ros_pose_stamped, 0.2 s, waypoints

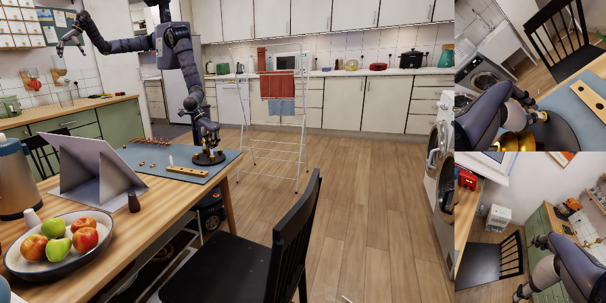R 608 -59 1314, 0 0 -100, 100 0 0, 96, tips 15 -12 123, 21 106 124, 4 106 125, -13 107 122, -28 104 102. L 175 692 856, 3 5 -100, 48 -88 -3, 3, tips 15 -37 124, 24 -54 126, 6 -56 125, -10 -43 56, -22 -42 51. Base. Camera 719 1753 1270, -48 -80 -35, -84 53 -7
right_pose: {position: {x: 0.6076, y: -0.0589, z: 1.3136}, orientation: {x: -0.707, y: -0.707, z: 0.001, w: 0.000}}
right_gripper: {position: 0.0960}
right_thumb: {thumb_x: 0.0149, thumb_y: -0.0121, thumb_z: 0.1231}
right_index: {index_x: 0.0211, index_y: 0.1056, index_z: 0.1242}
right_middle: {middle_x: 0.0039, middle_y: 0.1063, middle_z: 0.1253}
right_ring: {ring_x: -0.0125, ring_y: 0.1067, ring_z: 0.1216}
right_little: {little_x: -0.0282, little_y: 0.1044, little_z: 0.1022}
left_pose: {position: {x: 0.1755, y: 0.6922, z: 0.8559}, orientation: {x: -0.969, y: -0.245, z: -0.019, w: 0.019}}
left_gripper: {position: 0.0028}
left_thumb: {thumb_x: 0.0154, thumb_y: -0.0372, thumb_z: 0.1240}
left_index: {index_x: 0.0242, index_y: -0.0539, index_z: 0.1258}
left_middle: {middle_x: 0.0061, middle_y: -0.0562, middle_z: 0.1249}
left_ring: {ring_x: -0.0102, ring_y: -0.0433, ring_z: 0.0556}
left_little: {little_x: -0.0218, little_y: -0.0417, little_z: 0.0510}
base: {forward: 0.0000, left: 0.0000, turn_left: 0.000}

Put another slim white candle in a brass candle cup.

left_pose: {position: {x: 0.1757, y: 0.6925, z: 0.8539}, orientation: {x: -0.969, y: -0.245, z: -0.019, w: 0.019}}
left_gripper: {position: 0.0000}
left_thumb: {thumb_x: 0.0169, thumb_y: -0.0488, thumb_z: 0.1203}
left_index: {index_x: 0.0225, index_y: -0.0477, index_z: 0.1236}
left_middle: {middle_x: 0.0059, middle_y: -0.0504, middle_z: 0.1222}
left_ring: {ring_x: -0.0103, ring_y: -0.0436, ring_z: 0.0553}
left_little: {little_x: -0.0213, little_y: -0.0413, little_z: 0.0515}
